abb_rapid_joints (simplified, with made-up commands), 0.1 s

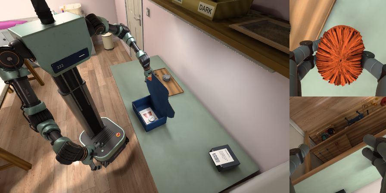R joints 17 12 87 35 -101 -121, 513 -224 148, 4 39 -92, -59 75 29, 85, tips 0 -55 146, 12 48 147, -12 48 147. L joints -32 62 109 37 -63 108, 334 503 98, 17 20 -96, -10 -97 -22, 42, tips 0 32 145, 12 -27 146, -12 -27 146. Torso joints 855. Base. Camera 893 -293 925, -43 53 -73, 79 61 -2
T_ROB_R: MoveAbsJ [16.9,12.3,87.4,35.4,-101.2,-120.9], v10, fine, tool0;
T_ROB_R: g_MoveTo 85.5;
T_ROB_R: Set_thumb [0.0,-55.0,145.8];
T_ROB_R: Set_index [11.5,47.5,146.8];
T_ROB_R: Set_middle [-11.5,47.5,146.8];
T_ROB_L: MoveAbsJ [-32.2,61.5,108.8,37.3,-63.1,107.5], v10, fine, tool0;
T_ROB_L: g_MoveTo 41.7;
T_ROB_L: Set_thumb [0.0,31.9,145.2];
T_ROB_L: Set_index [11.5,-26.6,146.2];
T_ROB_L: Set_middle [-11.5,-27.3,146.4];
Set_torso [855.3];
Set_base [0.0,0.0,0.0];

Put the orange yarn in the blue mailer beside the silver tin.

T_ROB_R: MoveAbsJ [13.8,18.0,90.7,47.3,-100.1,-129.5], v500, fine, tool0;
T_ROB_R: g_MoveTo 68.6;
T_ROB_R: Set_thumb [0.0,-47.0,145.8];
T_ROB_R: Set_index [11.5,36.1,146.8];
T_ROB_R: Set_middle [-11.5,36.1,146.8];
T_ROB_L: MoveAbsJ [-39.9,60.8,118.4,30.8,-64.8,106.3], v400, fine, tool0;
T_ROB_L: g_MoveTo 39.5;
T_ROB_L: Set_thumb [0.0,30.1,145.4];
T_ROB_L: Set_index [11.5,-25.1,146.0];
T_ROB_L: Set_middle [-11.5,-26.0,146.2];
Set_base [0.2,0.0,0.0];
